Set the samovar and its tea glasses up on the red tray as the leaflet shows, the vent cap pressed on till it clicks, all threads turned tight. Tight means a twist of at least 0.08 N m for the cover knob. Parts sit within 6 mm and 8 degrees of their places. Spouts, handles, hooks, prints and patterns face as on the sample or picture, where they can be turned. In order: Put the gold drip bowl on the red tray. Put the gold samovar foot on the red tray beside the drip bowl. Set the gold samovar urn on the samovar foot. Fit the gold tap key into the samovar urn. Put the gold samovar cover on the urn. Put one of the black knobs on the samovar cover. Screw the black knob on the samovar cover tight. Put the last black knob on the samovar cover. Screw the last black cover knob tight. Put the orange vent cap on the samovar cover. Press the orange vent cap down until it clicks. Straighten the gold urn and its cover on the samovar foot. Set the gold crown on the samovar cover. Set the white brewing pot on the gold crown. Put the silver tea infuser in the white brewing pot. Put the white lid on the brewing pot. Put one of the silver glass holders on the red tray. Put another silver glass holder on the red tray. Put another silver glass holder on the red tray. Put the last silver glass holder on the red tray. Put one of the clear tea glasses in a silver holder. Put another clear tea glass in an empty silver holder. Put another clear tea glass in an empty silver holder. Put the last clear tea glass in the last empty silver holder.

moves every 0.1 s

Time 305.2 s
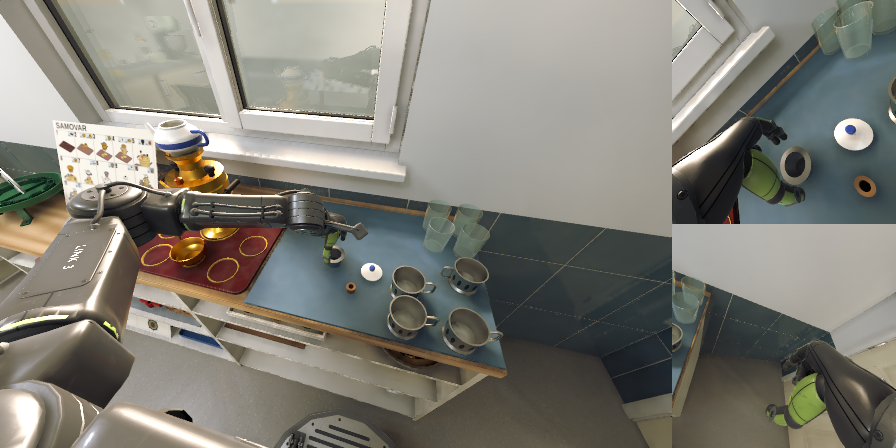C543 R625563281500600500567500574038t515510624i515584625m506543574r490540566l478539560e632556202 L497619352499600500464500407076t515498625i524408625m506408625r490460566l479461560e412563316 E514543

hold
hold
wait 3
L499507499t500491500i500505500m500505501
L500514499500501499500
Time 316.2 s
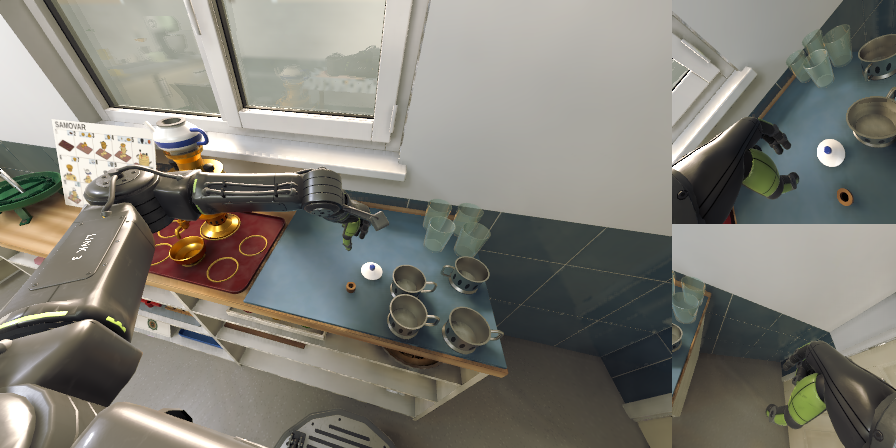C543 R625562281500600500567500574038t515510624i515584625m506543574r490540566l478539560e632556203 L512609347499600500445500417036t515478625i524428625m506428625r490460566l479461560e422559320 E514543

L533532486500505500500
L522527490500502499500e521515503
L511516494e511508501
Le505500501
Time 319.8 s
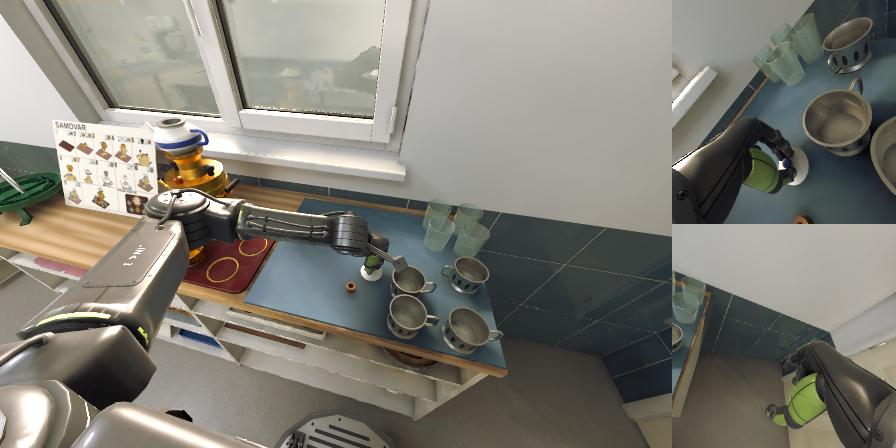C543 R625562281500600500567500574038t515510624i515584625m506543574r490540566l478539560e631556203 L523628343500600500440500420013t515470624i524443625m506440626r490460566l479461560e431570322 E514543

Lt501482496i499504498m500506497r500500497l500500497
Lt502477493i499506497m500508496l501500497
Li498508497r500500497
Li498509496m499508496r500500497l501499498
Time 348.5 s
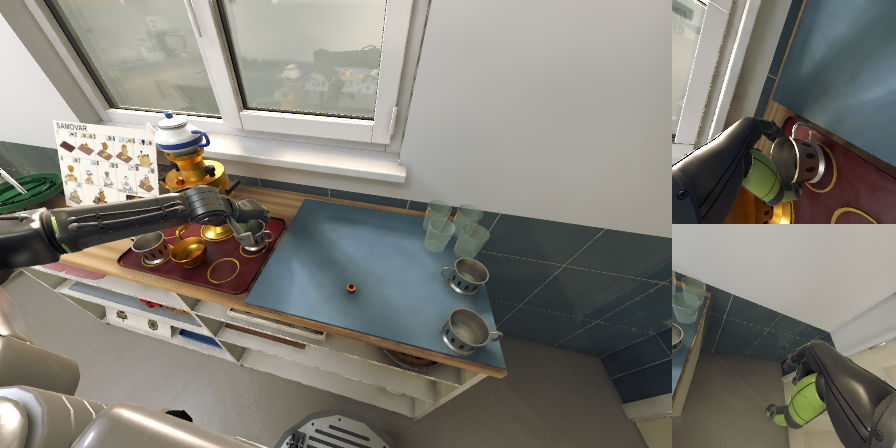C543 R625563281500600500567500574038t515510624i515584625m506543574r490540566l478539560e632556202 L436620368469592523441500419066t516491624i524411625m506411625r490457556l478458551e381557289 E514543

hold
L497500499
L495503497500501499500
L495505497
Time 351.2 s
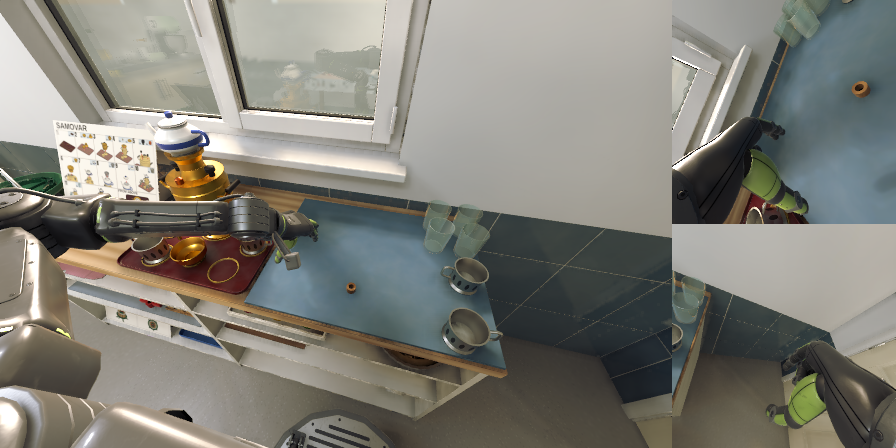C543 R625563281500600500567500574038t515510624i515584625m506543574r490540566l478539560e632556202 L476616347482596520429501430096t515510623i524396625m507396625r490460565l479461559e393556303 E514543

L554496471496507496500
L554497471496507497500
L554497472496507497500e543500526
L554497472495507496500e546497523
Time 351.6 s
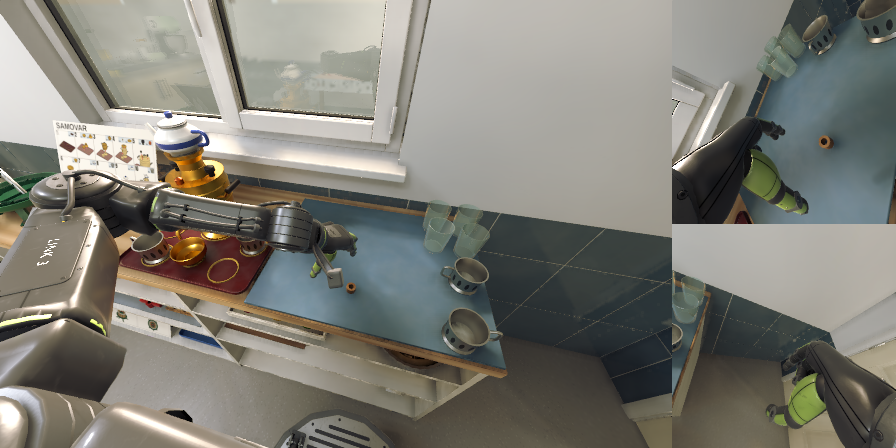C543 R625563281500600500567500574038t515510624i515584625m506543574r490540566l478539560e632556202 L500614335488598516422501437096t515510623i524396625m507396625r490460566l479461559e410556315 E514543

L553497472495507496500
L554496472496507497500
L553497472496507497500
L553496471496507497500e552502509
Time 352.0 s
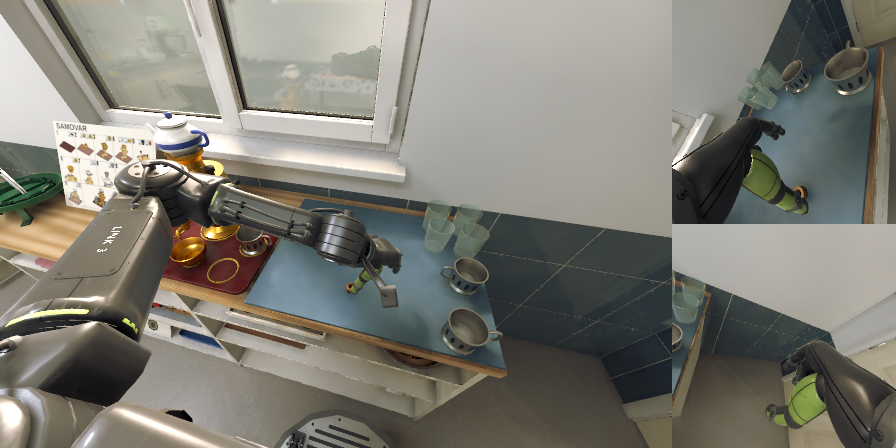C543 R625563281500600500567500574038t515510624i515584625m506543574r490540566l478539560e631556202 L523614323494599510416500446096t515510623i524396625m507396625r490460566l479461559e431557323 E514543

L554496471495507497500e552501506
L553496472495507497500e552503502
L553496472495507497500e551504498
L553496472496506497500e553503494
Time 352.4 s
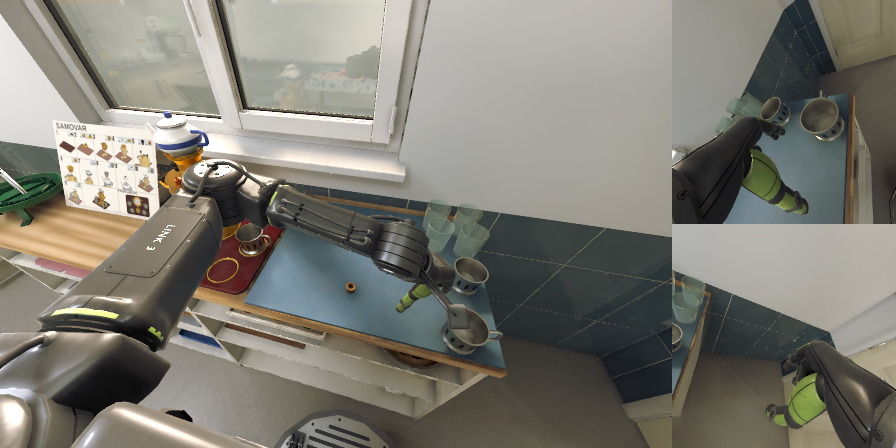C543 R625563281500600500567500574038t515510624i515584625m506543574r490540566l478539560e631556203 L547612311498600503411500455096t515510623i524396625m507396625r490460566l479461559e454557325 E514543

L551497473497505498500
L540502478499503498500
L528506484e529512491
L513505492500500499500e516513494
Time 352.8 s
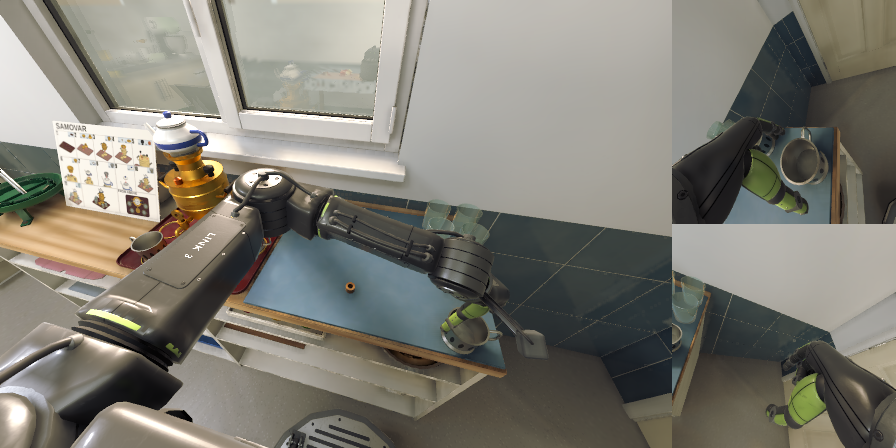C543 R625563281500600500567500574038t515510624i515584625m506543574r490540566l478539560e631556203 L565613302500600501409500459096t515510623i524396625m507396625r490460566l479461559e471560321 E514543

L503501497
hold
hold
L499499500
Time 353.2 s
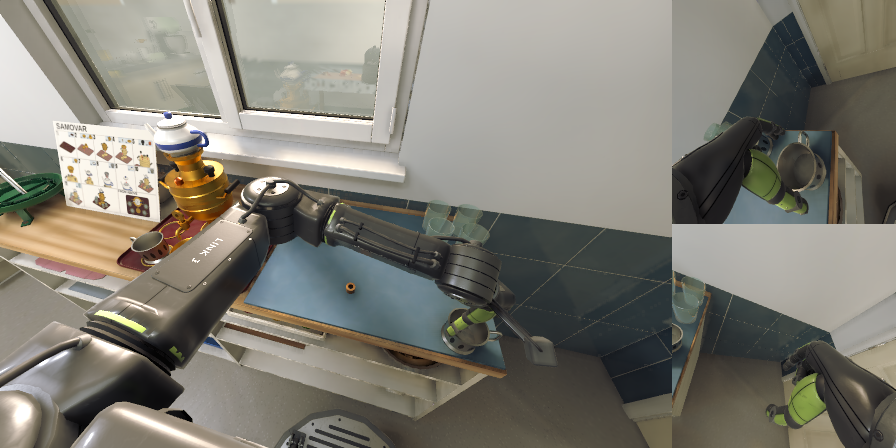C543 R625563281500600500567500574038t515510624i515584625m506543574r490540566l478539560e631556203 L567614301500600500409500459096t515510623i524396625m507396625r490460566l479461559e473562320 E514543

hold
hold
L498498500
hold
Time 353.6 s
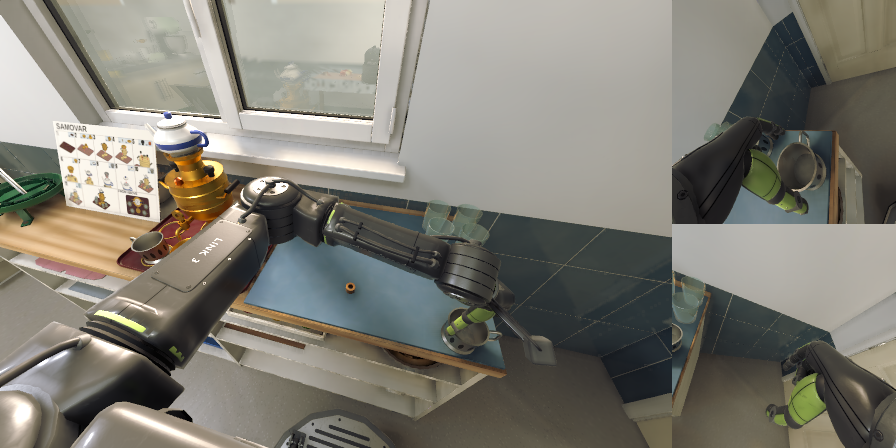C543 R625563281500600500567500574038t515510624i515584625m506543574r490540566l478539560e631556203 L567614301500600500409500459096t515510623i524396625m507396625r490460566l479461559e473562321 E514543

L498499500
hold
hold
L499505499500501500500t500491501i500507500m500505500e500512499
L499511499e500521498
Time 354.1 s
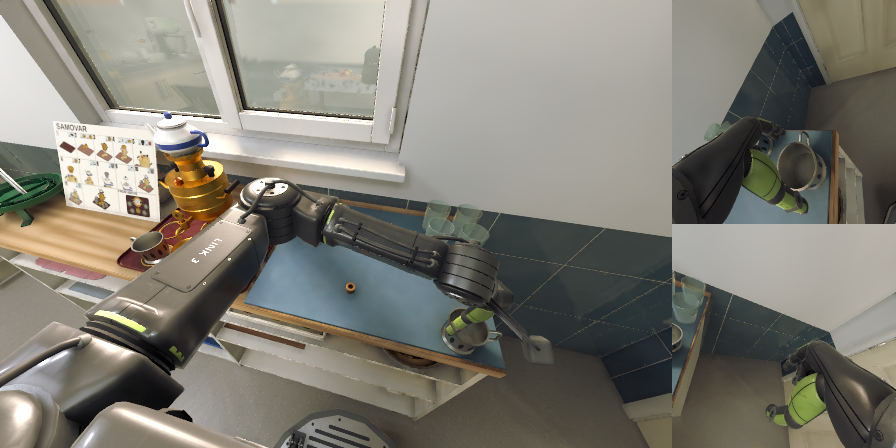C543 R625563281500600500567500574038t515510624i515584625m506543574r490540566l478539560e631556203 L567615301500600500408500460095t515508624i524399625m506397625r490460566l479461559e472564321 E514543

L498514499i500506500m500505500e499520498
L498514500500500500500t500495500i500506500m500505500e500513498
L498512499t500495500i500506500m500505500e502507498
L499508499t500494500i500506500m500505500
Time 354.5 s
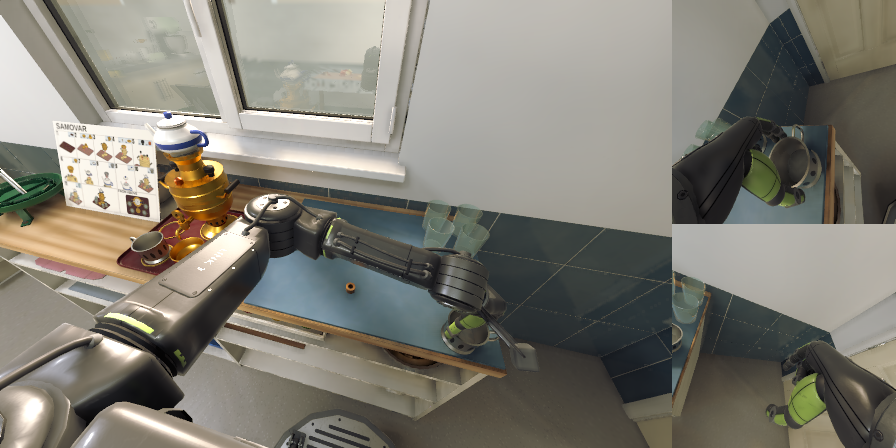C543 R625563281500600500567500574038t515510624i515584625m506543574r490540566l478539560e631556203 L566621301500600500408500460078t515499624i523408625m506404625r490460566l479461559e472570320 E514543

L499503499t500494500i500506500m500505500
Lt500499500i500502500m500505500
Lt500501500m500505500
Lm500505500
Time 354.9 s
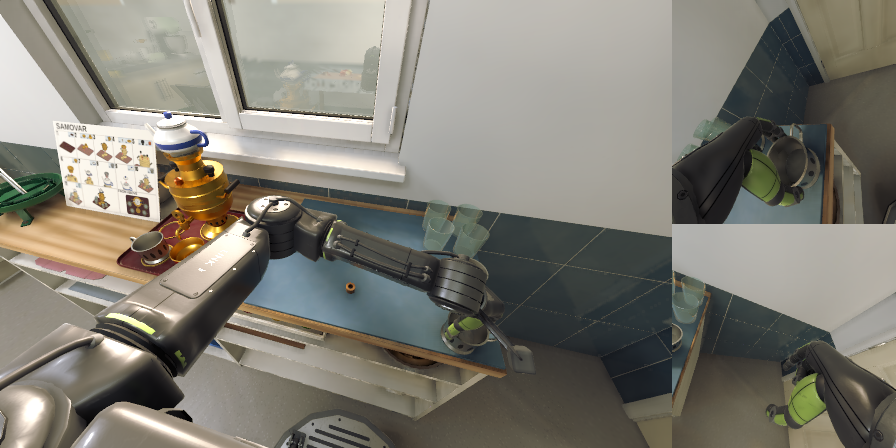C543 R625563281500600500567500574038t515510624i515584625m506543574r490540566l478539560e631556203 L566622301500600500408500460072t515498624i524410625m506411625r490460566l479461559e472571320 E514543

Lm500505500
Lt501492501i500504501m500502500
Lt501479499i500510500m500507499r500500498l500500498
Lt502467497i499515500m500513498r500500497
Lt502466496i499517499m500515498r500500497l501500497
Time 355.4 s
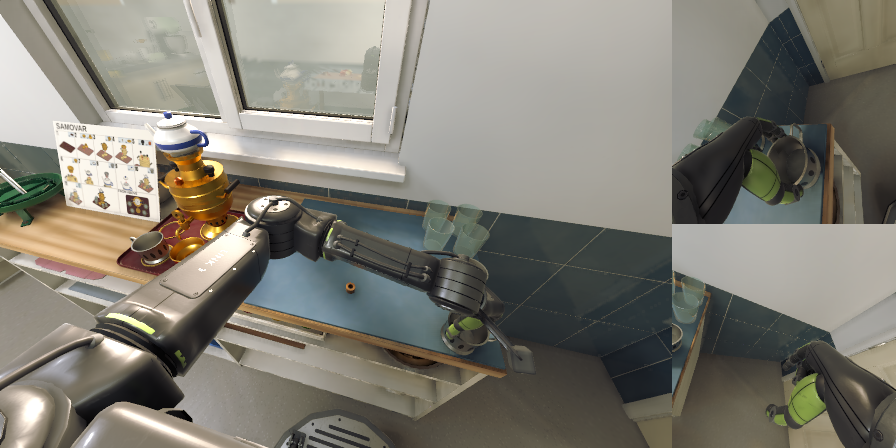C543 R625563281500600500567500574038t515510624i515584625m506543574r490540566l478539560e631556203 L566622301500600500408500460067t515494624i524412625m506412625r490460563l479461558e472571320 E514543

Li498520499m500518497r500500497
Lr500500497l501499498
Lr500500497l500500498
L498498500t501467495r500500497l500500498
L493493501
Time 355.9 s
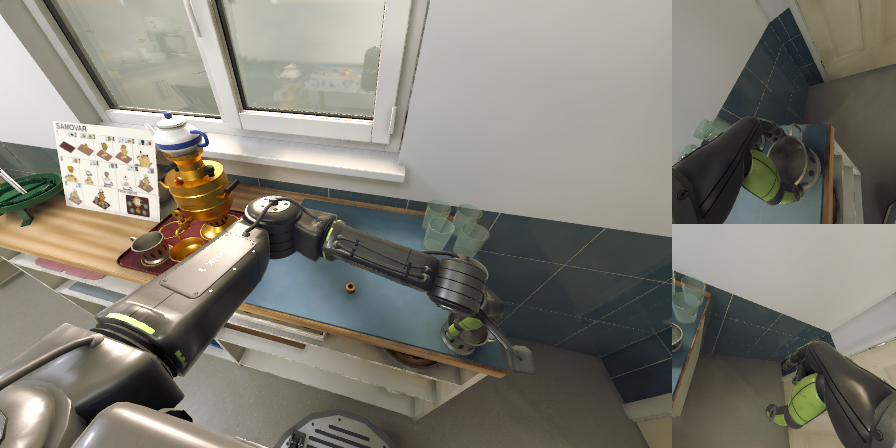C543 R625563281500600500567500574038t515510624i515584625m506543574r490540566l478539560e631556203 L566622301500600500408500460066t515494624i524412625m506413625r490460560l479461554e472571320 E514543

L485488504r500499498l500499498
L469486509
L454487514
L445488517r499499499l500499498e445491510
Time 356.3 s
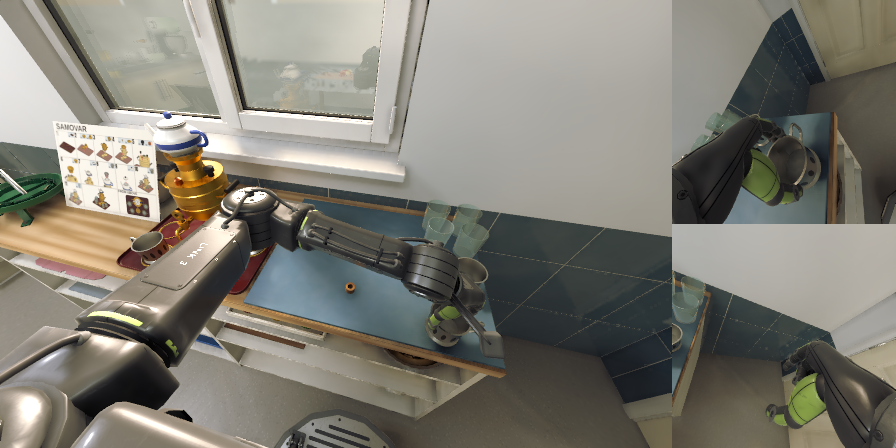C543 R625563281500600500567500574038t515510624i515584625m506543574r490540566l478539560e631556203 L554617305500600500408500460066t515493624i524412625m506413625r491459558l479460553e459568323 E514543

L441488518e440489506
L440487518e436488501
L440488518t502468496r500499499e434489495
L440488518
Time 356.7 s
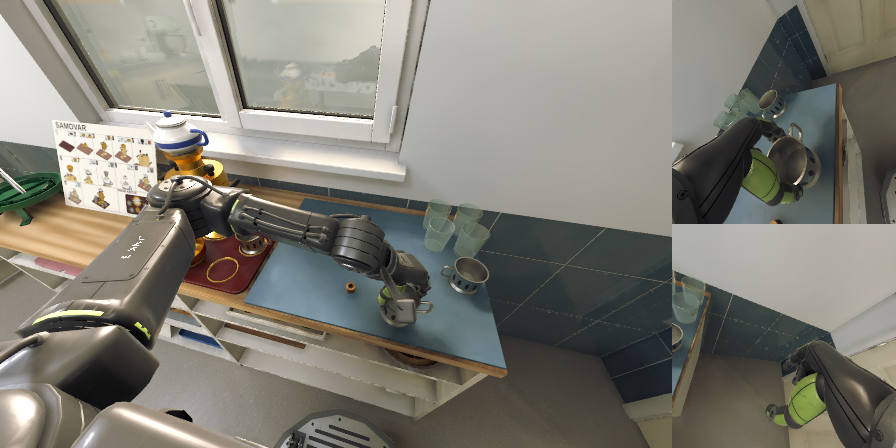C543 R625562281500600500567500574038t515510624i515584625m506543574r490540566l478539560e631556203 L529612312500600501408501460066t515493624i524412625m506413625r490458557l478459551e432563323 E514543

L440490518
L440492519
L440493519
L440495518499499500500e442491463
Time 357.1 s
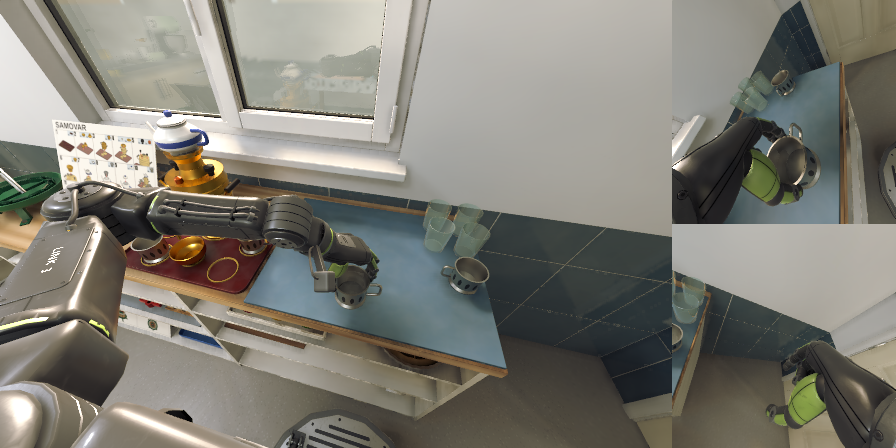C543 R625562281500600500567500574038t515510624i515584625m506543574r490540566l478539560e632556203 L503609320500600501408500460066t515494624i524412625m506413625r490458556l478459551e404561312 E514543

L440497518
L439499519
L439501519
L439503519
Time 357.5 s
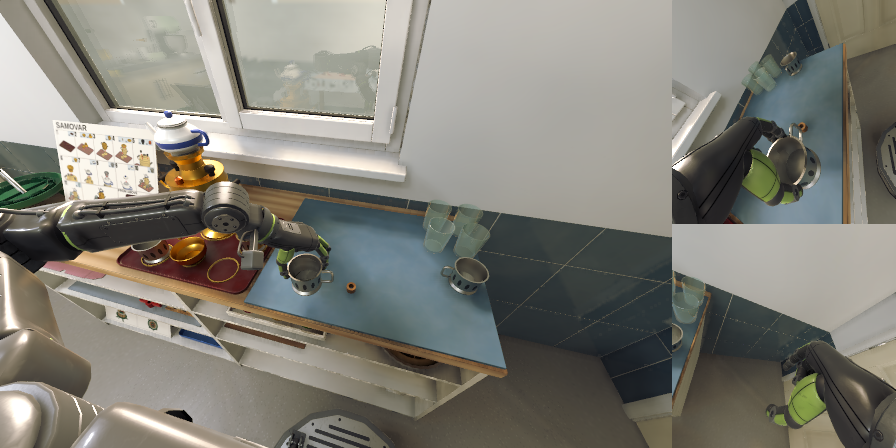C543 R625563281500600500567500574038t515510624i515584625m506543574r490540566l478539560e632556202 L478609327501600500409500459066t515494624i524412625m506413625r490458556l478459551e384559293 E514543

L439504519
L440506519
L441508519
L440508519
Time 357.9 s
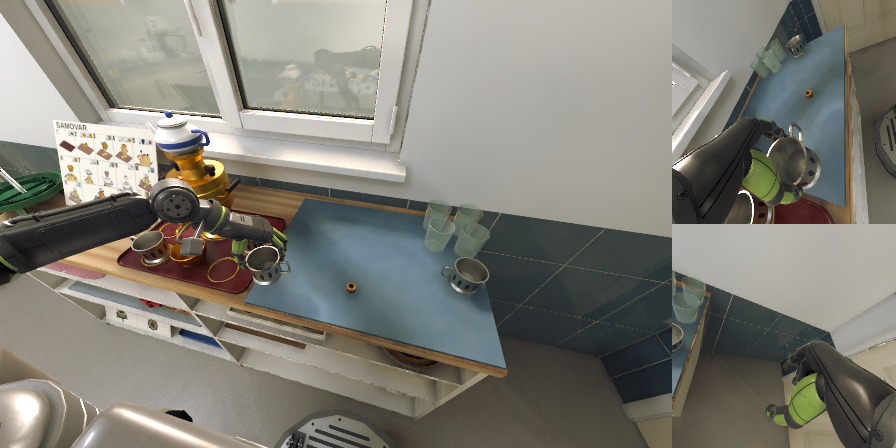C543 R625563281500600500567500574038t515510624i515584625m506543574r490540566l478539560e632556203 L452611335501600499409501459066t515494624i524412625m506413625r490458556l478459551e375559276 E514543

L440508518
L442508518
L446509517
L458512513
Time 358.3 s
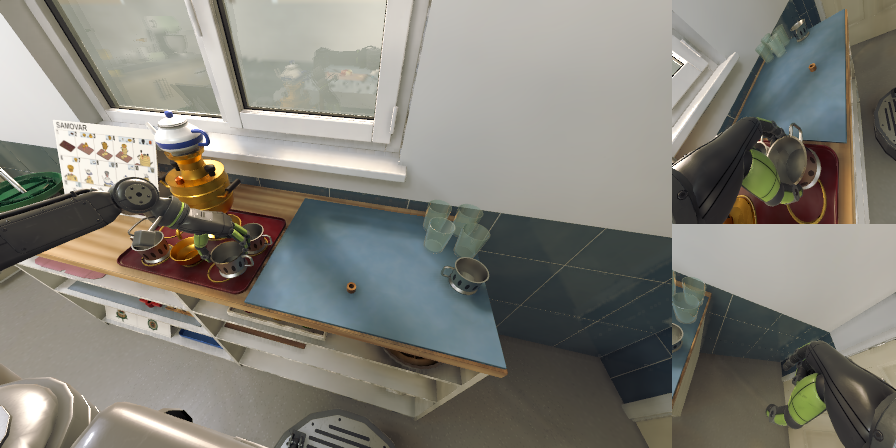C543 R625562281500600500567500574038t515510624i515584625m506543574r490540566l478539560e632556203 L427615342501600499409501459066t515494624i524412625m506413625r490458556l478459551e372558269 E514543

L473513508501500501500
L488509504
hold
hold
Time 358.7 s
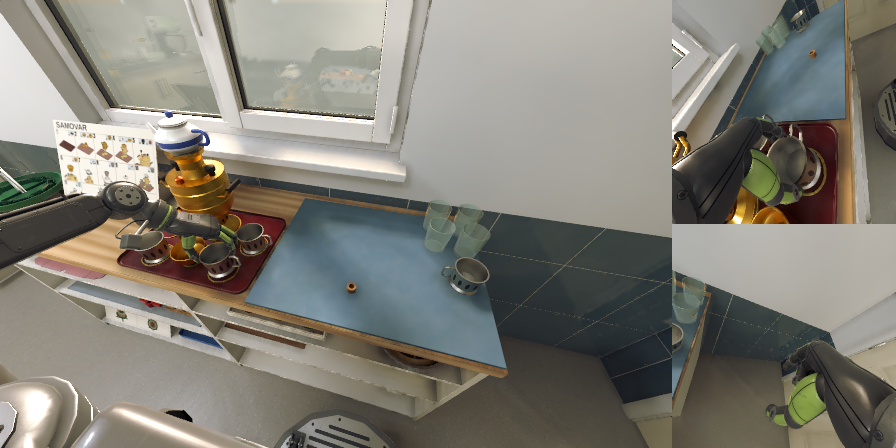C543 R625562281500600500567500574038t515510624i515584625m506543574r490540566l478539560e632556203 L420619345501600500409501459066t515494624i524412625m506413625r490458556l478459551e372558268 E514543

L501499500
hold
L500499500
L501499500t503467496r500499499
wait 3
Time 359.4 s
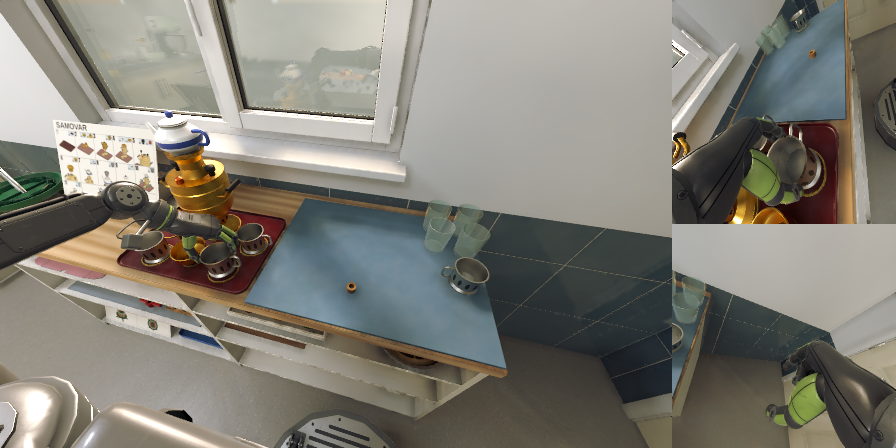C543 R625563281500600500567500574038t515510624i515584625m506543574r490540566l478539560e632556203 L420619345500600500409500459066t515494624i524412625m506413625r490457556l478459551e372558269 E514543

L500502500501501500500
L499505501502501500500
L499506501502501499500
L499505500
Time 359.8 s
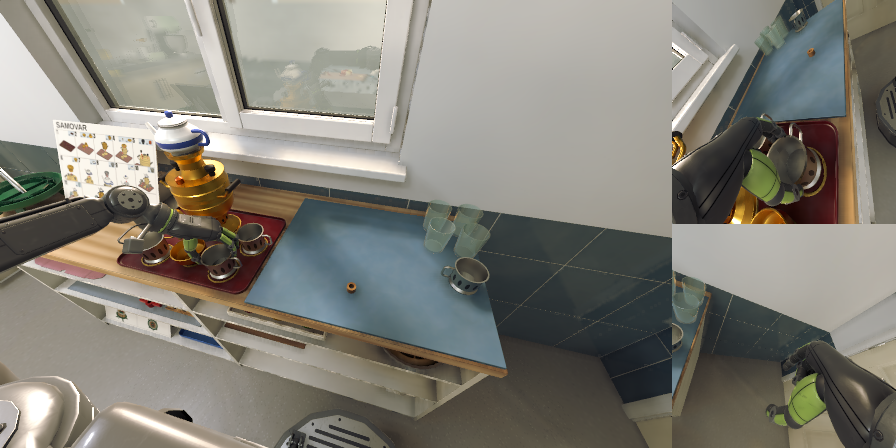C543 R625562281500600500567500574038t515510624i515584625m506543574r490540566l478539560e632556203 L420622345501600503408502461066t515494624i524412625m506413625r490457556l478459551e372558269 E514543

L500505500
L500503500
L500501500
hold
hold
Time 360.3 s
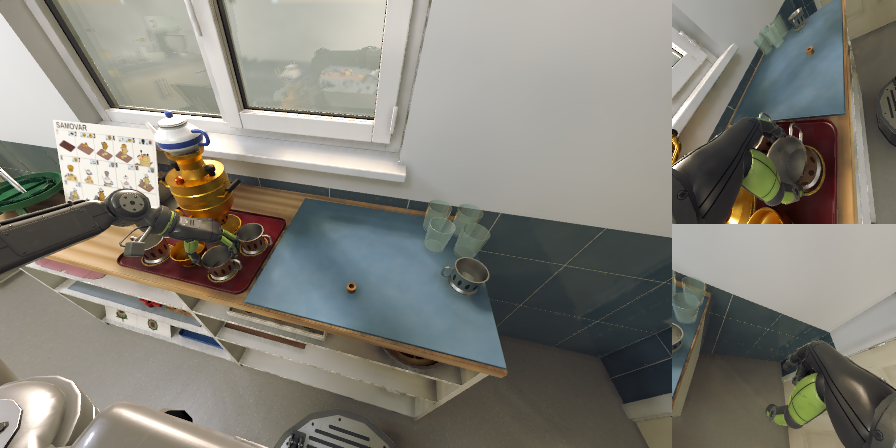C543 R625563281500600500567500574038t515510624i515584625m506543574r490540566l478539560e632556203 L419623345501600503408502461067t515494624i524412625m506413625r490457556l478459551e372558269 E514543

Lt501475498i498514499m500513498
Lt500492500i499505500m500504500
Lt500501500i500499500m500499500
L501498500t500503500i500497500m500497500
L501494500501501500500t500504500i500495500m500495500
L501488500t500511500i500489500m500488500r500502504l500500503
L504478500501499500500t500511500m500492500l500501503
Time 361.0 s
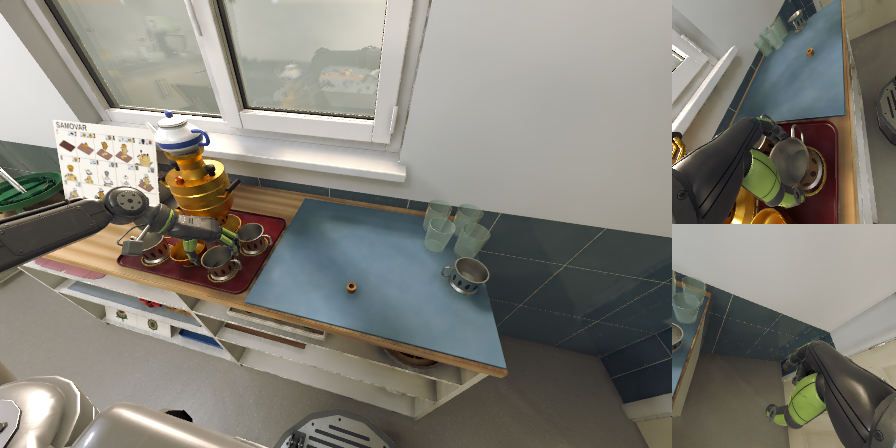C543 R625562281500600500567500574038t515510624i515584625m506543574r490540566l478539560e632556203 L420621345501600504408503461082t515501624i524405625m506405626r490458557l478459551e372558268 E514543

L511472501500496500500t500505500i500497500r500502507l501502506
L529478503499489500500t500499500l500501504
L547490504499483500500t500497500r500500504l500500503
L556501504500481500500r500500502l500500502
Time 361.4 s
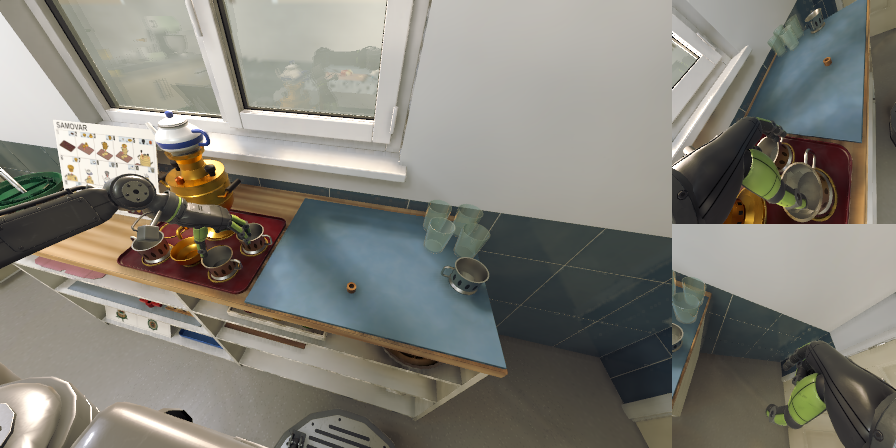C543 R625562281500600500567500574038t515510624i515584625m506543574r490540566l478539560e632556203 L431612346500600503415502448089t515506624i524402625m506401625r490460564l478460557e372558270 E514543

L554507503500482500500r500500502e509503526
L544507503500486499500r500500502l500500501e510502525
L531504503500491499500l501500501e509501521
L516503501
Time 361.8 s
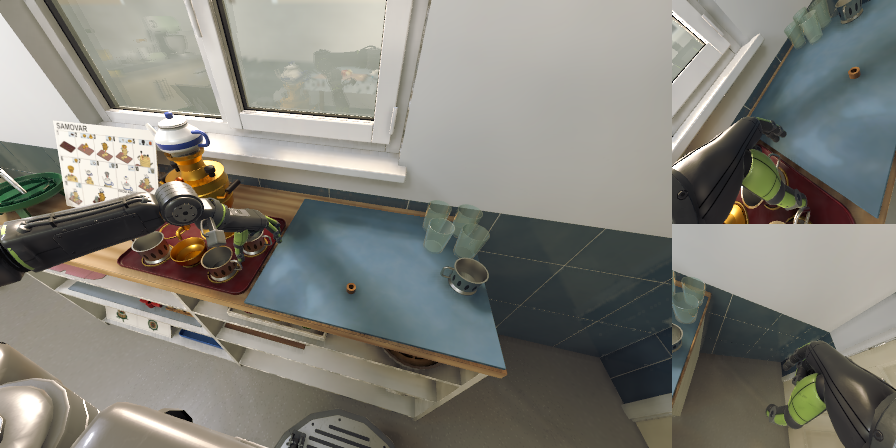C543 R625563281500600500567500574038t515510624i515584625m506543574r490540566l478539560e632556202 L450615348500600503427502432089t515505624i524402625m506401625r490460566l478460559e376559280 E514543

L505500500500498500500
hold
hold
hold
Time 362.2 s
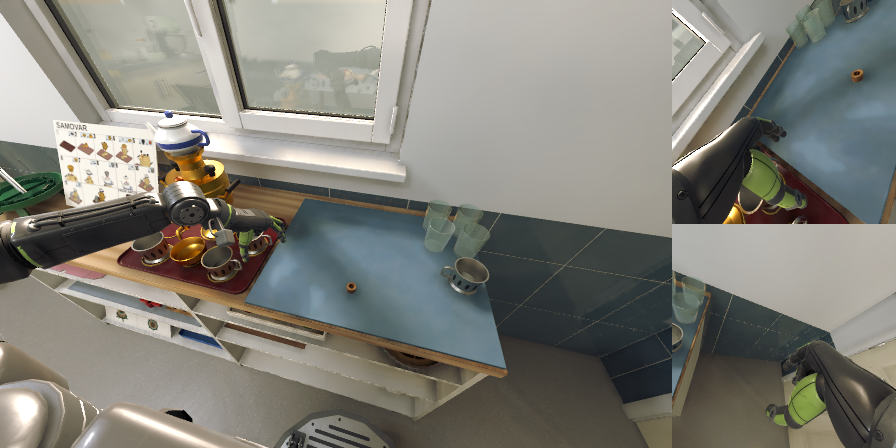C543 R625563281500600500567500574038t515510624i515584625m506543574r490540566l478539560e632556203 L451615348500600503428502431089t515505624i524402625m506401625r490460566l479460559e377559281 E514543

hold
L499500500
L498500500
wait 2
L500500500
hold
B500500496
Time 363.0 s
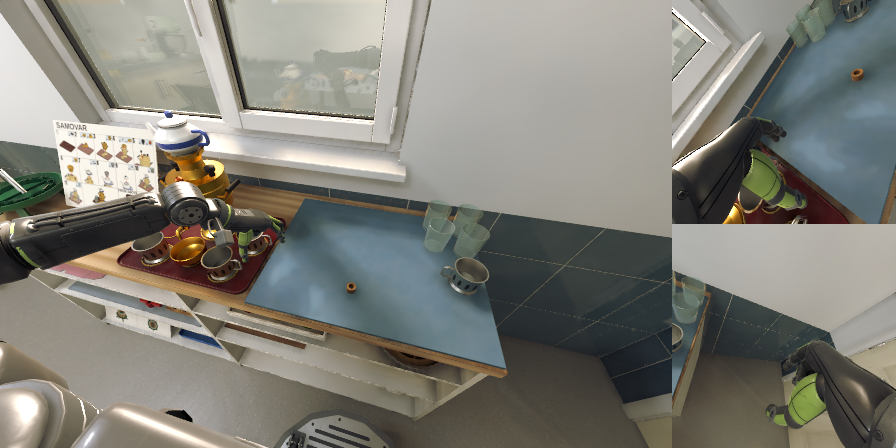C543 R625563281500600500567500574038t515510624i515584625m506543574r490540566l478539560e632556203 L451616348500600503428502431089t515505624i524402625m506401625r490460566l479460559e377559281 E514543

B500500483
B500500465
B500500449
B500500439
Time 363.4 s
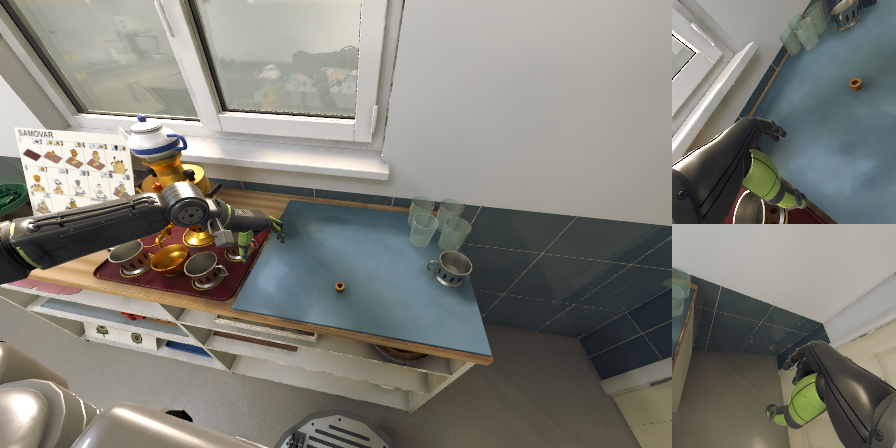C543 R625563281500600500567500574038t515510624i515584625m506543574r490540566l478539560e632556202 L451616348500600503428502431089t515505624i524402625m506401625r490460566l479460559e377559281 E514543

B501500436
B501500440
B500500450
B500500463
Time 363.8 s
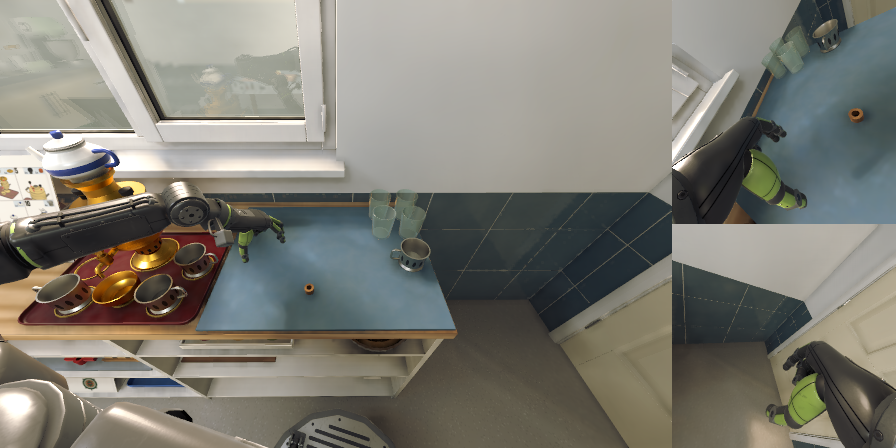C543 R625563281500600500567500574038t515510624i515584625m506543574r490540566l478539560e632556202 L451616348500600503428502431089t515505624i524402625m506401625r490460566l479460559e377559281 E514543

B500500481
hold
hold
hold
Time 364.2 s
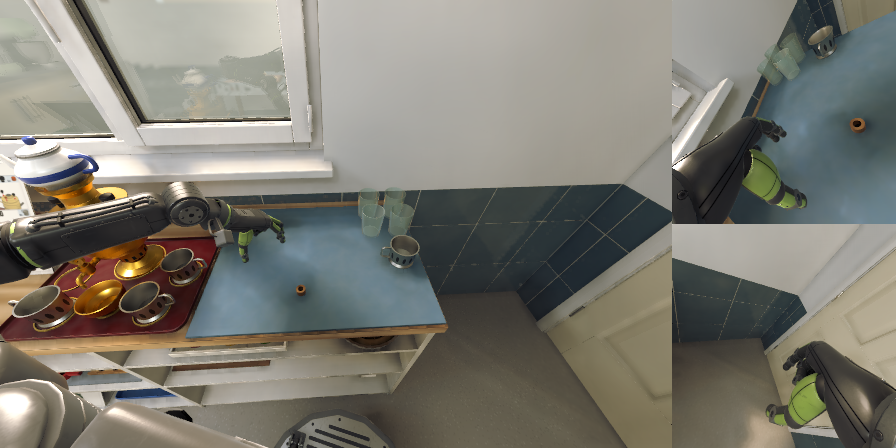C543 R625563281500600500567500574038t515510624i515584625m506543574r490540566l478539560e632556203 L451616348500600503428502431089t515505624i524402625m506401625r490460566l479460559e377559281 E514543

hold
L510496501500499500500t500502500i500498500m500498500
L522493501500497500500t500505499i499497500m500495500
L536489502500492500500i500497500
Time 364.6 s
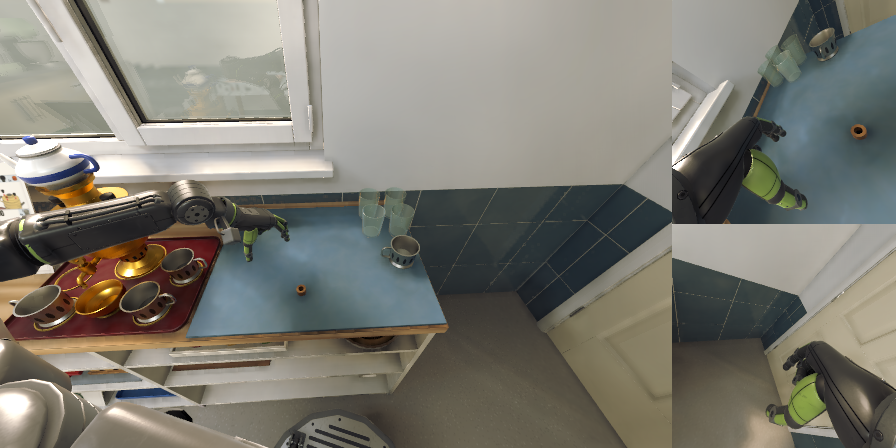C543 R625563281500600500567500574038t515510624i515584625m506543574r490540566l478539560e632556203 L456614348500600503429502429093t515507624i524399625m506399625r490460566l479460559e379560284 E514543

L546487504500486500500t500503500i500497500
L553486504499481500500
L556486504499479500500
L557487504500478500500e554495549
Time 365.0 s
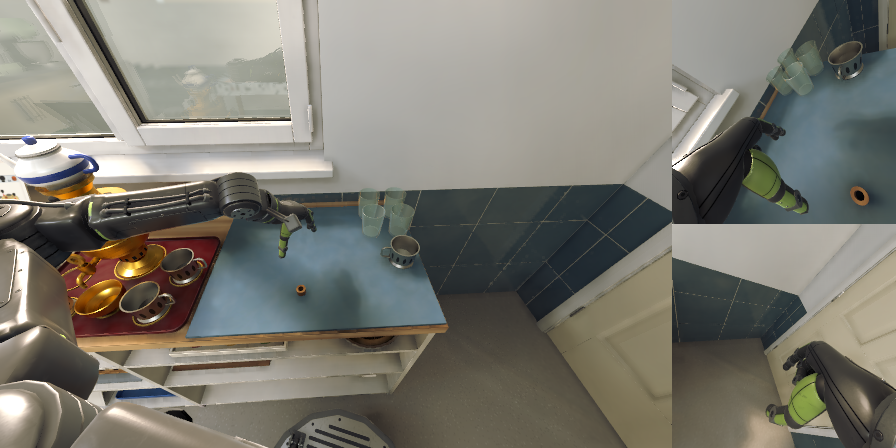C543 R625563281500600500567500574038t515510624i515584625m506543574r490540566l478539560e632556202 L477609350499600502449501414096t515510624i524398626m506396625r490460566l479460559e392560302 E514543

L557488504500477500500
L557491504500477499500
L558494503500478499500
L558497503500478500500
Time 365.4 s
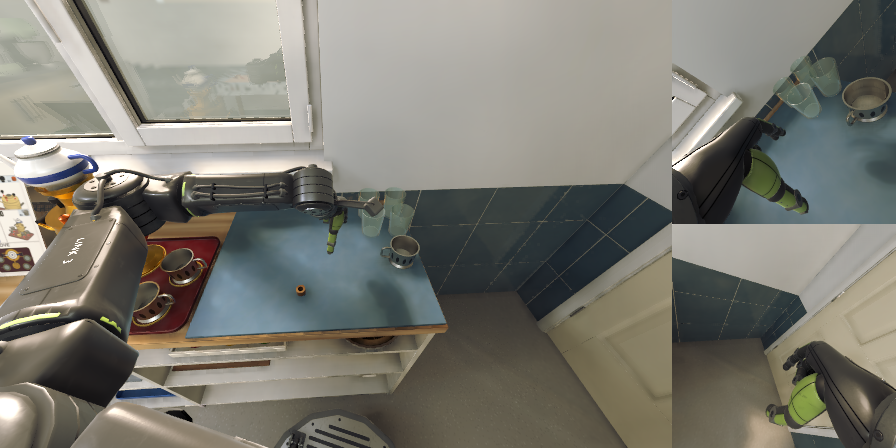C543 R625563281500600500567500574038t515510624i515584625m506543574r490540566l478539560e632556202 L502605352499600501481501402096t515510624i524398626m506396625r490460566l479460559e420559320 E514543

L557500503500478500500e578497517
L557505503500478499500
L556509503500479499500
L555510502500481499500
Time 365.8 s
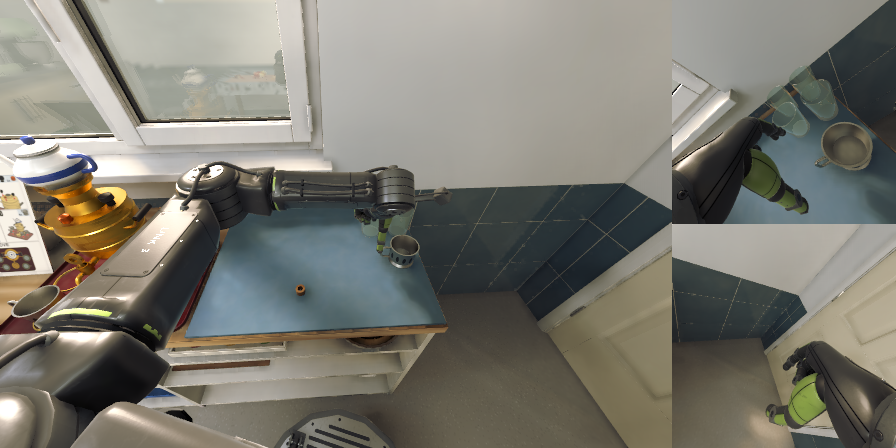C543 R625563281500600500567500574038t515510624i515584625m506543574r490540566l478539560e631556203 L526607355499600500514500401096t515510624i524398626m506396625r490460566l479460559e453560325 E514543

L550511502501484500500
L538512502501490500500
L524513501500496499500e532505489
L511508501e515500495
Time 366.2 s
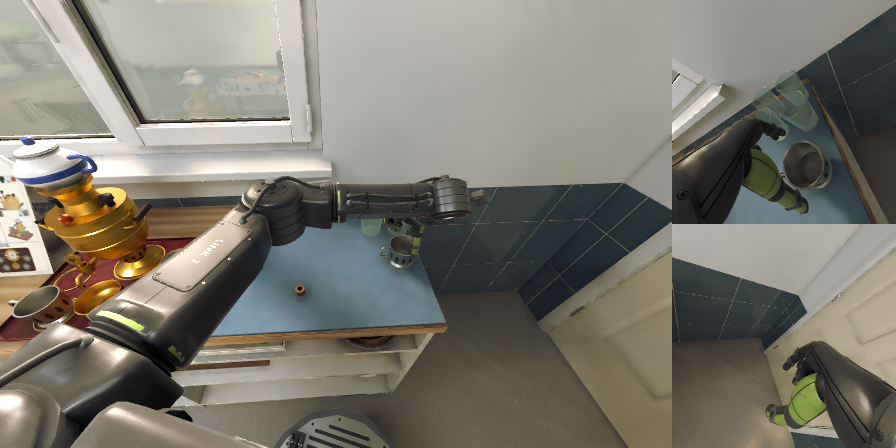C543 R625563281500600500567500574038t515510624i515584625m506543574r490540566l478539560e631556203 L543613356499600499530500405096t515510624i524398626m506396625r490460566l479460559e474563320 E514543

L502502500501500499500e506501498
Le502503499
L499497500
hold
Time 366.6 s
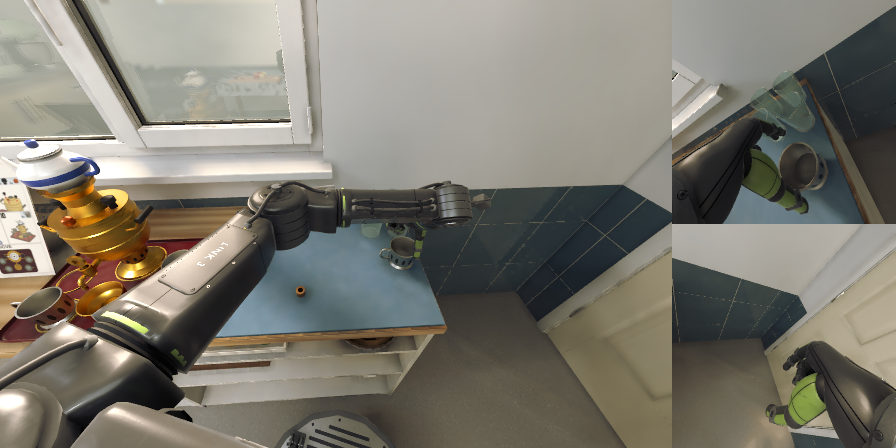C543 R625564281500600500567500574038t515510624i515584625m506543574r490540566l478539560e631557202 L544615356500600500530500405096t515510624i524398626m506396625r490460566l479460559e475565319 E514543

hold
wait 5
L499498499
hold
hold
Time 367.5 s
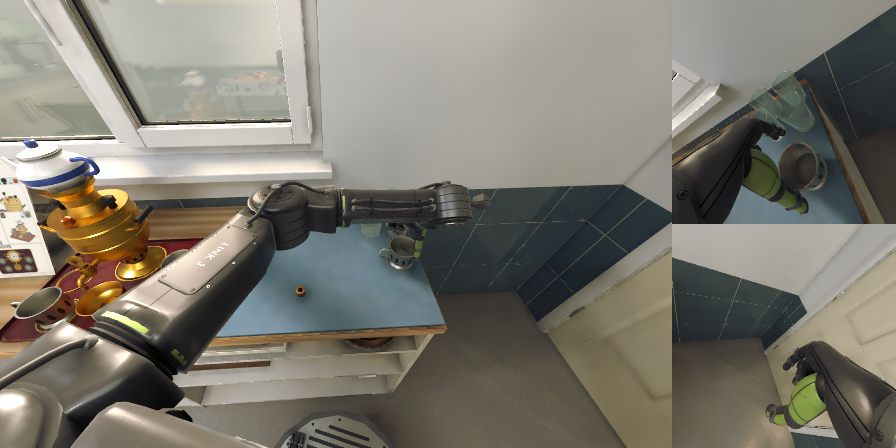C543 R625564281500600500567500574038t515510624i515584625m506543574r490540566l478539560e631557202 L544615356500600500530500405096t515510624i524398626m506396625r490460566l479460559e475564319 E514543

hold
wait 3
L501505499t500493501i500503500m500505500
L502511498i500503500
L501514499t500494500i500501499m500505500
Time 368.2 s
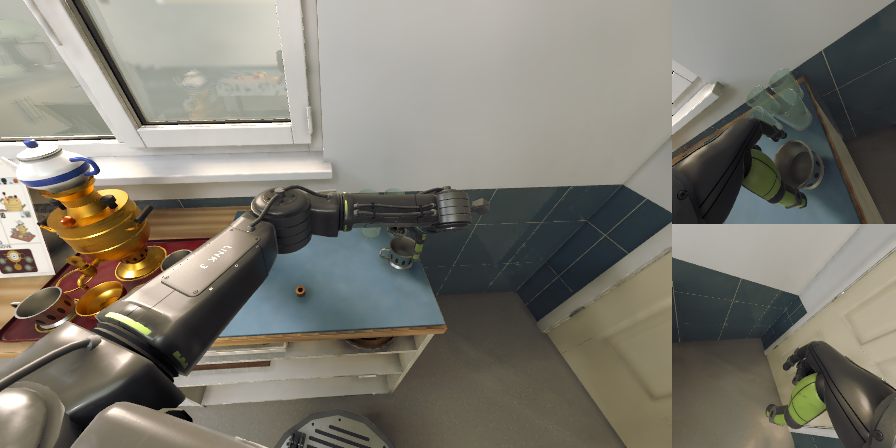C543 R625564281500600500567500574038t515510624i515584625m506543574r490540566l478539560e631557202 L545618356500600500530500405086t515504625i523405627m506401625r490460566l479460559e476566319 E514543

L500513500t500496500i500497498m500505500
L499512499t500496500i500496498m500505500
L499508499t500495500i500493498m500505500
L499504499i501491498m500505500
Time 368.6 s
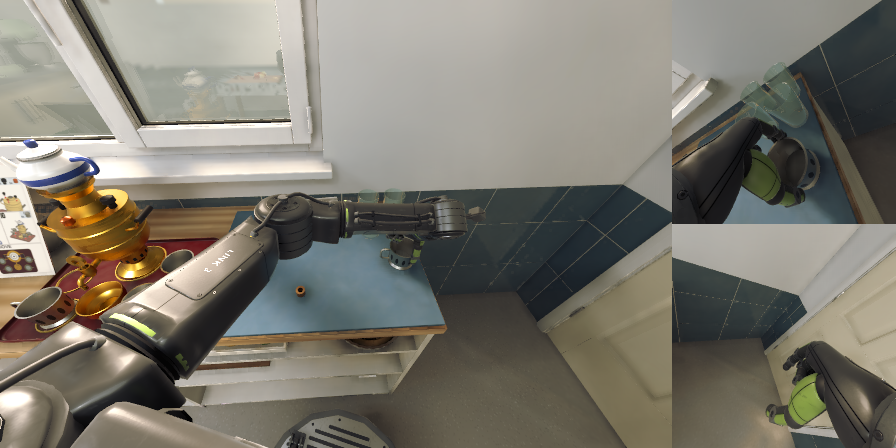C543 R625564281500600500567500574038t515510624i515584625m506543574r490540566l478539560e631557202 L545623356500600500530500405079t515498625i523403627m506407625r490460566l479460559e477569318 E514543

Lt500496500m500505500
Lt500502500m500505500
Lm500505500
Lt500494500i500504501m500502500
